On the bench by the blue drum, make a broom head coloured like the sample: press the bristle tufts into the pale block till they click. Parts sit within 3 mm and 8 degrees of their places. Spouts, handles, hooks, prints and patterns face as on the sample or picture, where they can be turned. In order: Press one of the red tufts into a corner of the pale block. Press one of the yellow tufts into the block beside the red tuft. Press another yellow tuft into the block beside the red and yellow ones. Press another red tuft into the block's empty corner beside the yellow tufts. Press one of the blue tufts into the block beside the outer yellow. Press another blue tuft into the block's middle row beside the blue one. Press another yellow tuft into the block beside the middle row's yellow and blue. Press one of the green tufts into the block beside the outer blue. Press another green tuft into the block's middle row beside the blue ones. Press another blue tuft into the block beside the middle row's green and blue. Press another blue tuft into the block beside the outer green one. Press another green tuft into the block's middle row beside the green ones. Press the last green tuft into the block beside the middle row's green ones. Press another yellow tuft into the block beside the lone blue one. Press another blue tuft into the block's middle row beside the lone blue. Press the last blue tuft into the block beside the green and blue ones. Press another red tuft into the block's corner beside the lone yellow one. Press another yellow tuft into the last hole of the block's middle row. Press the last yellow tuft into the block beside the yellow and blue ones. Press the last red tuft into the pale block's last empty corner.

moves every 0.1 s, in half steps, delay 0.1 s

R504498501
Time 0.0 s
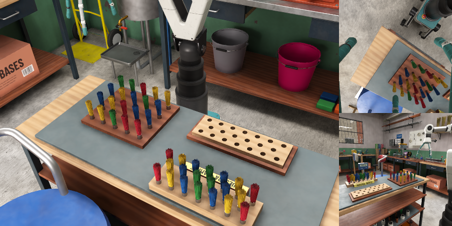C539 R422634549500600500588500452175t500404700i583548700m417548700e394560633

B500503500
B499512500
B499524500
B498537500
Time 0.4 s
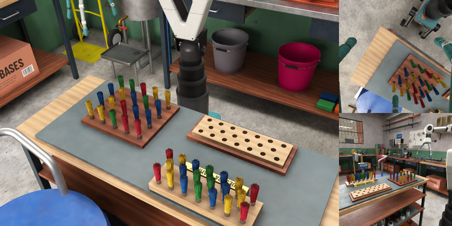C539 R423634548501600500588499452175t500404700i583548700m417548700e396560632

B498547500
B498556500
B498561500
B497564500
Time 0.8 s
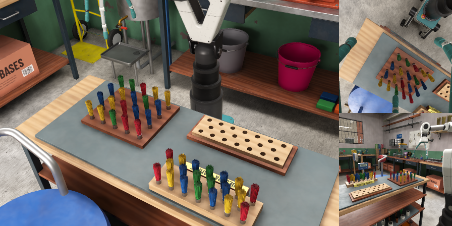C539 R444634538500600500588500452175t500404700i583548700m417548700e414558622

B496565500
B497564500
B497561500
B497557500
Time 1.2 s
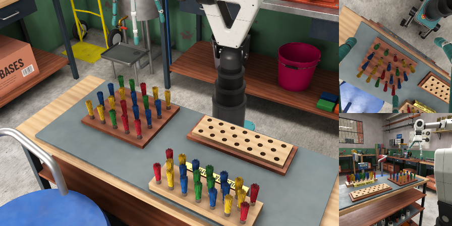C539 R469634526500600500588500452175t500404700i583548700m417548700e438559611

B498550501
B499540501
B499529500
B499517500
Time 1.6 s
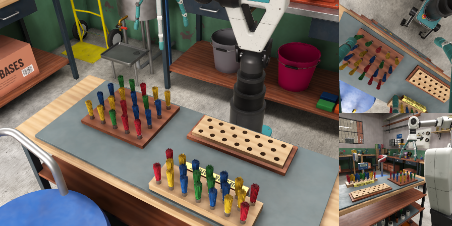C539 R488634516500600500588500453175t500404700i583548700m417548700e457560603

hold
hold
B500500500
hold
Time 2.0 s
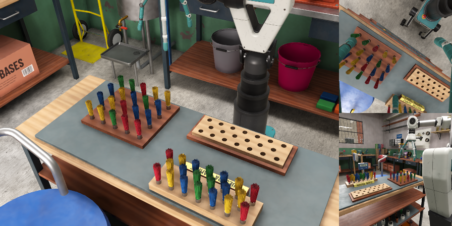C539 R489634516500600500588500452175t500404700i583548700m417548700e460561601

R506496501
R504494501500502502500
R497492504498504502500
R486492509498506502500e497508526
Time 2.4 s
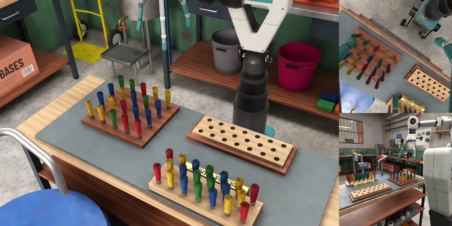C539 R489634516500600499588500452175t500404700i583548700m417548700e461560601

R477490516496508499500e497510534
R469490521496508499500e498512542
R467488524494510499500e497514548
R462488527494512499500e496518552
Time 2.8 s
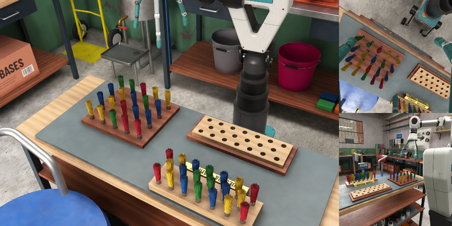C539 R485633518501600498586498449175t500404700i583548700m417548700e461561605

R459488531492512498500e497522558
R455490534492514498500e496526562
R454492536492514498500e495532566
R452494539491514496500e495538568
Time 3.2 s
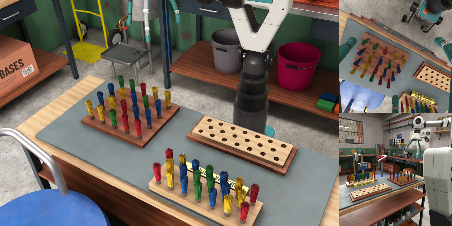C539 R477631523502600493581494442175t500404700i583548700m417548700e461564616

R453496542491514494500e494544570
R453498544489514494500e494550572
R454502546489514492500e492556572
R457506544489514492500e490562569
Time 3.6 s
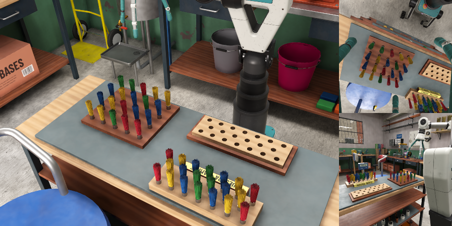C539 R470631529504599488577489437175t500404700i583548700m417548700e461569624

R461512543488512489500e491568567
R464518540488510487500e488576563
R471524535489508486500e485582556
R476528530489506486500e481588547
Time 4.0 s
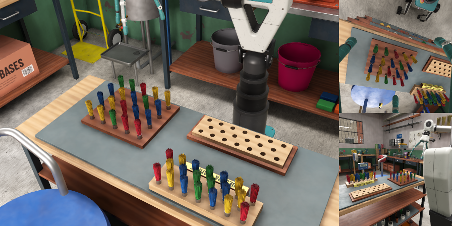C539 R463634536510597479571478433175t500404700i583548700m417548700e459582637

R481532523489502486500e480592541
R487536516489500486500e477594532
R494538509489496486500e475596522
R502540500489494484500e473596511
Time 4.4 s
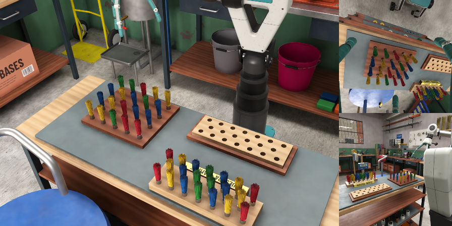C539 R460639538518594473568468434175t500404700i583548700m417548700e456596643

R508540491489490486500e472594499
R516540483491486486500e470588488
R521540474492484488500e468584477
R529538469494482489500e469570470
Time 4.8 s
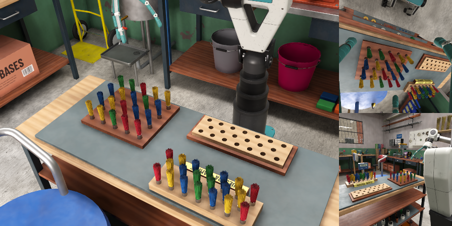C539 R462646536528591469569459441175t500404700i583548700m417548700e451610642

R534534462494478491500e468564463
R539530459493476493500e468552453
R541524455495474495500e470546447
R546520454496474499500e469536441
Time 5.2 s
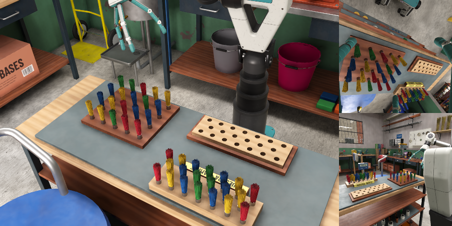C539 R467651531535588469573454450175t500404700i583548700m417548700e447618637

R548518452498472502500e470526435
R548514454499472504500
R547512456501472506500e471514427
R545510458502472509500
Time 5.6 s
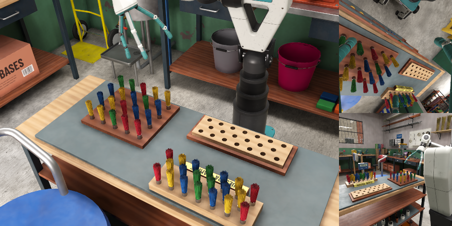C539 R474654524539588474580454462175t500404700i583548700m417548700e441624626

R543506459502472513500e479488433
R540502463503472515500
R537500468505474517500
R534498474504476519500
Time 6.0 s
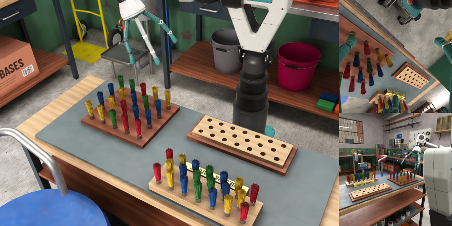C539 R480655518537591481588459474175t500404700i583548700m417548700e438624613

R527500477506478520500
R522498480506480522500
R518496483506482522500e498448459
R513494486506484522500
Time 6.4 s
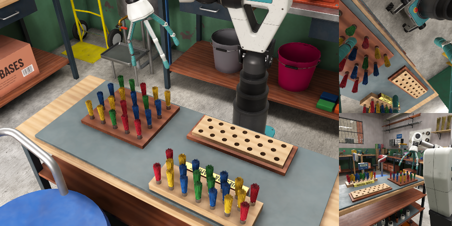C539 R483656514527596489595471485175t500404700i583548700m417548700e435621599

R508492491506486522500
R503492494506488522500
R499494494506490522500
R497492495506492520500e522384511
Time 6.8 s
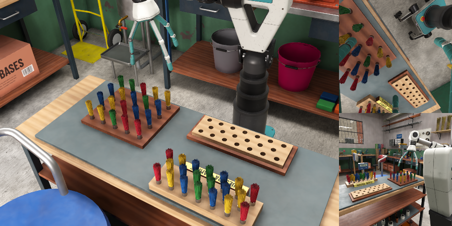C539 R483655513517598494598483491175t500404700i583548700m417548700e436614593

R496490499506492520500e525378519
R494488501505494517500e528378524
R489488504505496517500e524404521
R489490504505498515500e518436512
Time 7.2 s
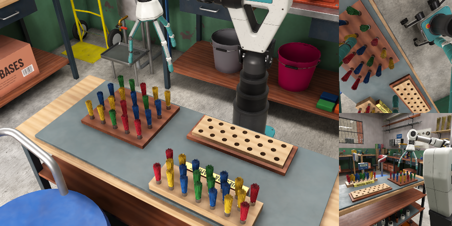C539 R482655513509600497599491494175t500404700i583548700m417548700e438602593

R491492504504498513500e511464504
R493492503502498511500e508478502
R495492503502498509500e506484503
hold
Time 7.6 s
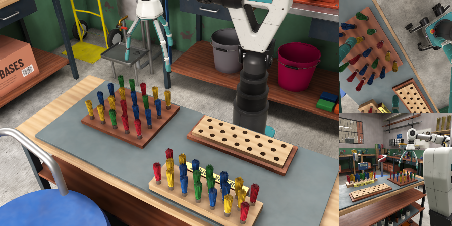C539 R480653514502600499600498496175t500404700i583548700m417548700e441592593

hold
hold
R502498500500500502500
hold
hold
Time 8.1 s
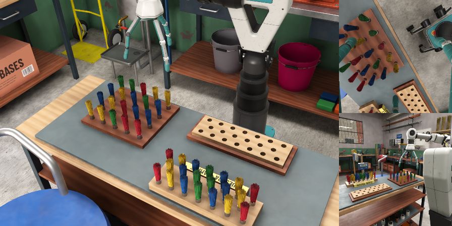C539 R479653514500600500600500496175t500404700i583548700m417548700e441591593

hold
hold
hold
R506496501
R508494502
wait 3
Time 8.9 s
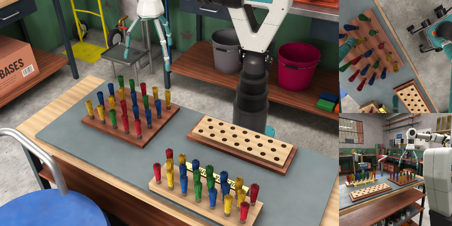C539 R480653514500600500600500496175t500404700i583548700m417548700e441591593

R496506499t500501500i499499500m501499500
R490514498t500507500i494497500m506497500
R484520497t500512500i490494500m510494500
R482522497t500511500i490495500m510495500
R482522497t500511500i491495500m509495500
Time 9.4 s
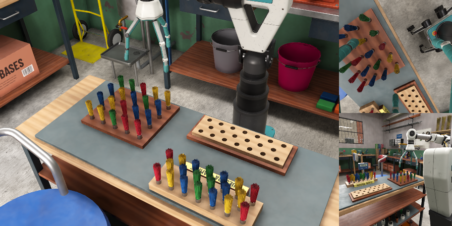C539 R478655513500600500600500496165t500411700i577544700m423544700e441592593

R482524497t500511500i490495500m510495500
R482524497t500511500i491494500m509494500
R482524497t500511500i491494500m509494500
R482524497t500511500i491494500m509494500
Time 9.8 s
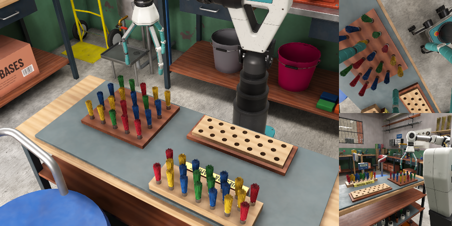C539 R474659513500600500600500496133t500427700i563537700m437537700e440595594

R484524497t500511500i490495500m510495500
R484524497t500511500i490495500m510495500
R484524497t500511500i490495500m510495500
R484524497t500511500i490494500m510494500
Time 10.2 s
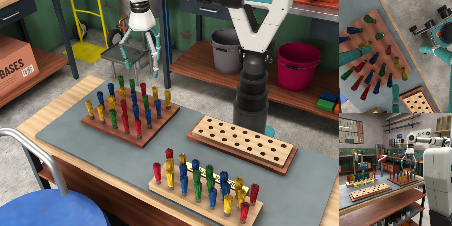C539 R472663512500600500600500496109t500440700i553531700m447531700e439597594

R484524497t500511500i490494500m510494500
R486526497t500512500i490494500m510494500
R486526497t500512500i490494500m510494500
R488528498t500512500i490494500m510494500
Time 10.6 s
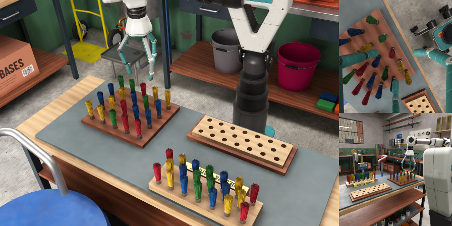C539 R469668511500600500600500496076t500457700i539523700m461523700e439599595

R492528498t500512500i489494500m511494500e499506506
R496530499t500513500i489494500m511494500e499506504
R500528500t500512500i489494500m511494500e499506504
R502520500t500506500i495497500m505497500e497512504
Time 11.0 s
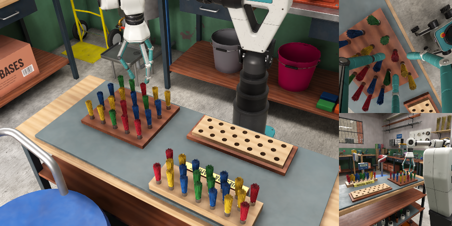C539 R467673511500600500600500496045t500473700i526515700m474515700e438600595

Rt500504500i495497500m505497500
Rt500504499i496497499m504497499
Rt500510497i488493496m512493496
Rt500502499i497498499m503498499
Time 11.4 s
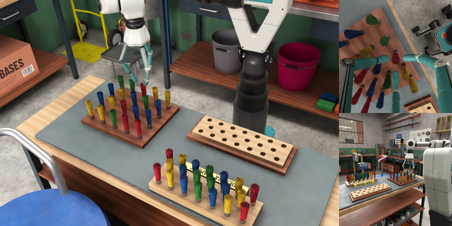C539 R467675511500600500600500496032t500479700i520512700m480512700e438601595

Rt500497501i502501501m498501501
R502500500
R502510500
R502520500
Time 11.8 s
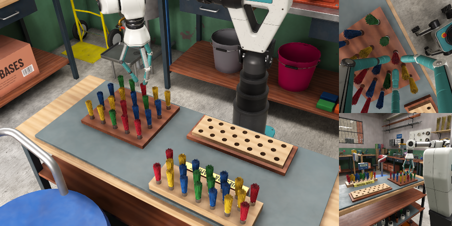C539 R467675511500600500600500496029t500479700i518511699m482511699e438601595

R504528501
R504530501t500503500i498499500m502499500
R504526501t500505500i496498500m504498500
R502520500t500505500
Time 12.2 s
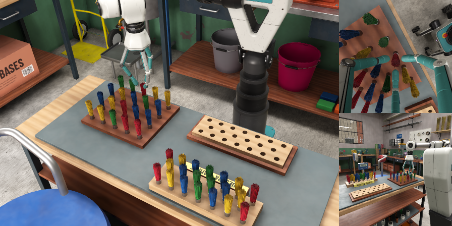C539 R467680511500600500600500496028t500480700i518510699m482510699e438603595

Rt500505500i496498500m504498500
Rt500504500i496497500m504497500
R504498501t500501500i499499500m501499500
R504494501t500508497i490494496m510494496
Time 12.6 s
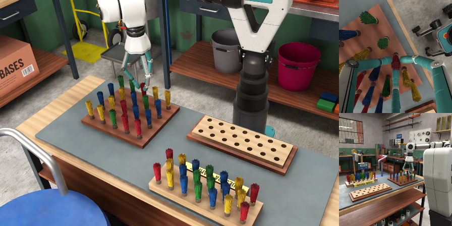C539 R467682511500600500600500496018t500486700i514508700m486508700e438603595

R504482501t500516493i480489491m520489491
R502464500t500521491i474485488m526486488
R502436500m526485488
R504410501i475484488e506474509
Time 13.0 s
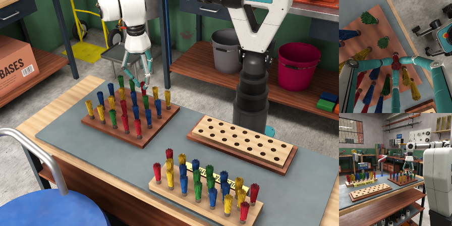C539 R467680511500600500600500496014t500489698i512508699m488508699e438603595

R509384498e510462502
R518368491e514450492
R546380474i474484488
R578408454
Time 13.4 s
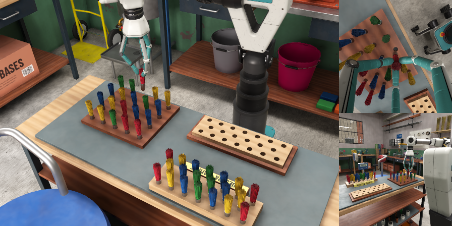C539 R467664510500600500600500496014t500489698i512508699m488508699e439597595

R606448435
R623480424500500498500e531448396
R630502421
R631512422
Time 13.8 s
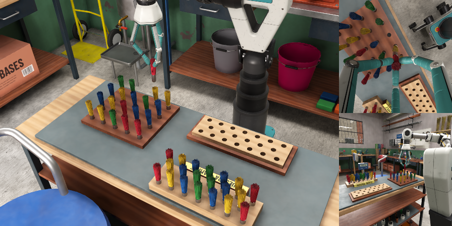C539 R483653500500600500600500496014t500489698i512508699m488507699e445585577

R631516422
R632516420t500518494m527485488
R632516420e560476381
R634516420e568478383
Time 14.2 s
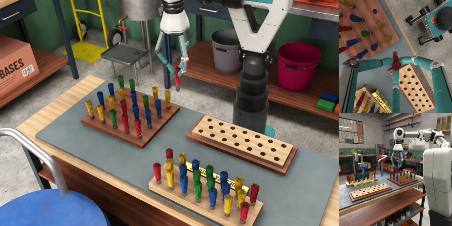C539 R501656489500600500600500496014t500489698i512508699m488507699e450581562

R634516420e576482384
R634518420e581488388
R634516420498500498500
R632518420
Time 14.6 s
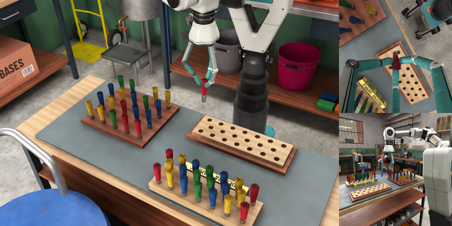C539 R521658476501600501600499496014t500488698i512507699m488507699e463577543

R632516420
R632516420
R631516422
R631516422
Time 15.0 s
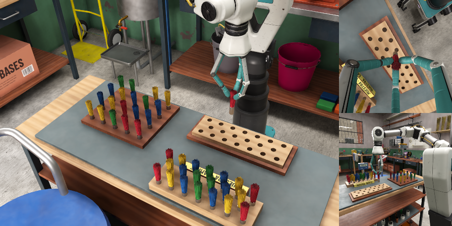C539 R541661463501600501600499496014t500488698i512507699m488507699e478578526

R631520422
R629524423
R617534431
R599542442
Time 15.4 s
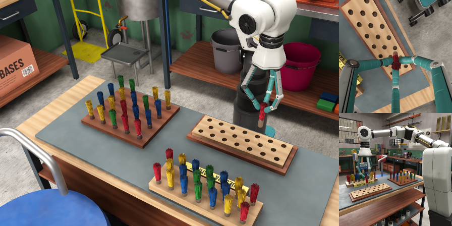C539 R561664450501600501600499496014t500488698i512507699m488507699e497582512

R569544461
R543540476
R521528488
hold
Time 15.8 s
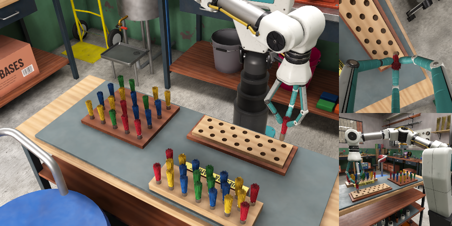C539 R574672442501600501600499496014t500488698i512507699m488507699e510588504

hold
hold
R504498503
hold
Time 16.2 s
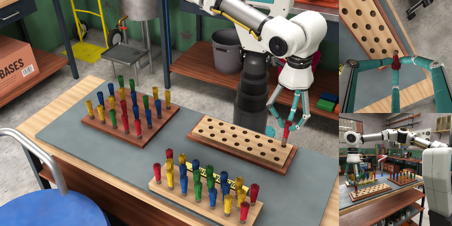C539 R575673442502600500600498496014t500488698i512507699m488507699e510589504

hold
R503500505
R505502505
R505504505
R503508505
R504512503
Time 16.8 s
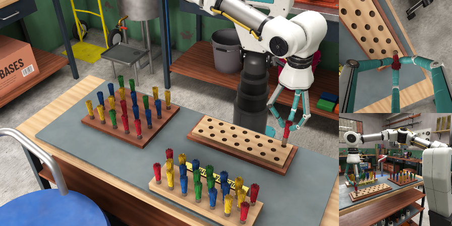C539 R575674442502600500600498496014t500488698i512507699m488507699e510589504

R502516502
R502520500
R502524500
R502526500
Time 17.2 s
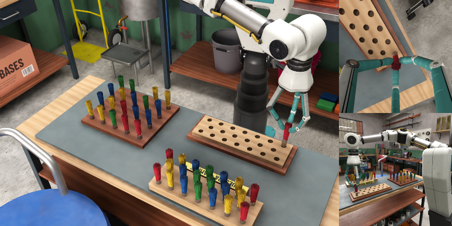C539 R575677442502600500600498496014t500488698i512507699m488507699e510590503

R502526500
R502524502
R502522502t500517494i474484487m527486487
R502522502500500500500
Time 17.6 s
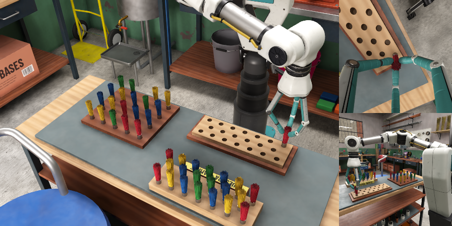C539 R575680442502600500600498496014t500488698i512507699m488507699e510592503

hold
Rt500520493i475485489m525485489
hold
hold
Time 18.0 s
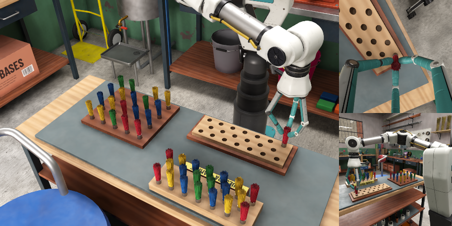C539 R575680442502600499600498495013t500488698i512507698m488507698e510592503

R504508501t500510496i487492495m513493495
R504500501t500499500i500500501m501500500
R504498501i501500500m499500500
R504496503500500500500t500499500i501501500m499501500
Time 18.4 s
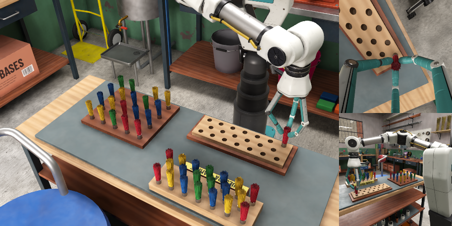C539 R575680442502600500600498496017t500486698i513508699m487508698e510592503

R504494503t500499500i501501499m499501500
R504486503t500498500i502501500m498501500
R504476503t500496500i503501500m497502500
R502462502t500497500i502501500m498501500
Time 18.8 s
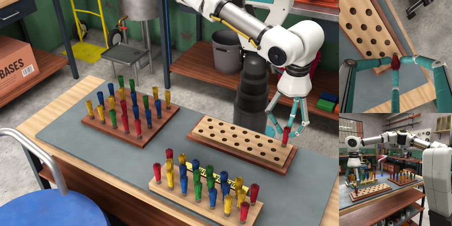C539 R576679442502600500600498495022t500484698i515509698m485509698e510591503

R488448510t500498500
R472440519t500498501i501501501m499501501
R441450539t500498501i502501501e442462534
R413466558t500498501i502501501m499501501e413464546
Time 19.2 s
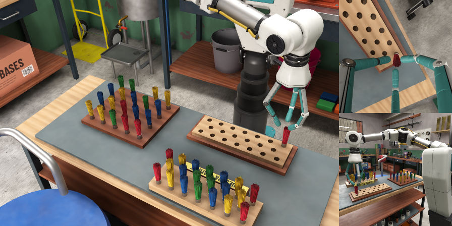C539 R573672444502600499600498495026t500481699i517510699m483510699e508588505

R392484571t500498500m499500500e393468558
R381492577e383476567
R379496578502500502500t500499500e386482571
R378498580
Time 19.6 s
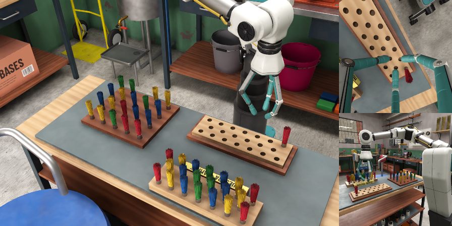C539 R556669454502600499600498495029t500479699i518510699m482510699e493582514

R380500580
R381500579
R381498579
R381498579
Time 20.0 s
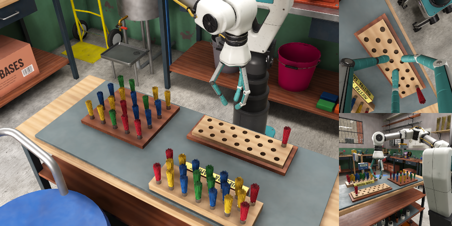C539 R534669468501600499600499496029t500478699i518510699m482510699e471580530

R381498579
R381500579
R383498579e419518612
R383498579e426520616
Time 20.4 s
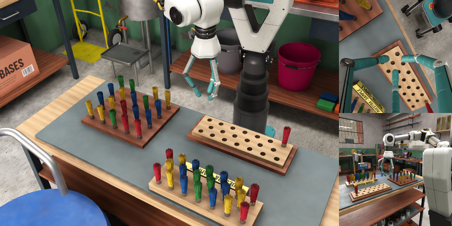C539 R518669479501600499600499496029t500479699i518510699m482510699e460582543

R383498579e434524618
R383502577502500502500
R395510569
R411520560
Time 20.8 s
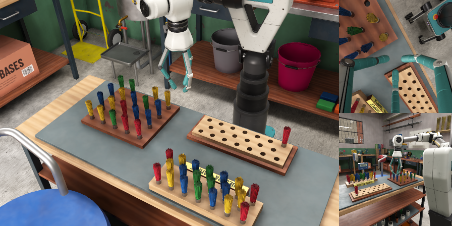C539 R496669492501600499600499496029t500479699i518510699m482510699e447586566

R441528541
R469532522
R490526510
R500514502
